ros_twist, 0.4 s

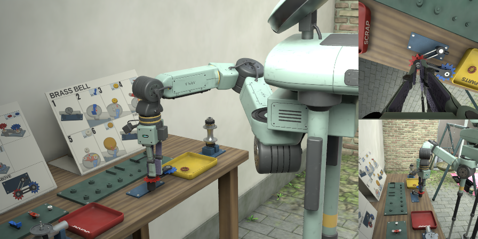R 590 16 81, 0 0 -100, 12 -99 0, 7. Camera -90 1233 675, 41 -86 -30, -91 -42 -4

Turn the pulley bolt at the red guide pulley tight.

twist: {linear: {x: 0.006, y: 0.013, z: 0.000}, angular: {x: -0.01, y: 0.00, z: -2.21}}
gripper: {position: 0.000}
